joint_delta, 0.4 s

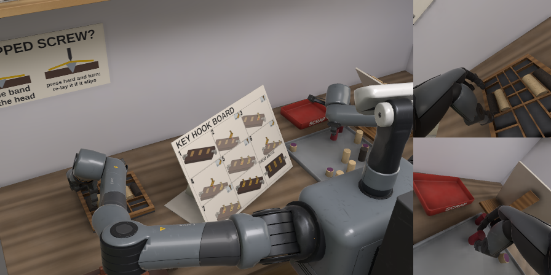R joints 51 78 -61 109 48 -89 108, 591 -394 818, -1 0 -100, 47 -88 0, 9, tips 17 29 123, 25 65 124, 6 44 74, -13 41 66. L joints 39 89 -50 95 70 -45 37, 623 491 826, 0 -1 -100, -98 -18 0, 37, tips 17 -10 124, 27 -82 125, 6 -45 66, -13 -41 59. Torso joints 518. Base. Camera -441 627 1793, 72 -35 -60, -43 -90 1

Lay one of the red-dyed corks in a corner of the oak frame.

R547523556524568439457491t501509497i499492498m500500495r500500495 L543545551529584436455502t500501500i500499500m500501509r500502508
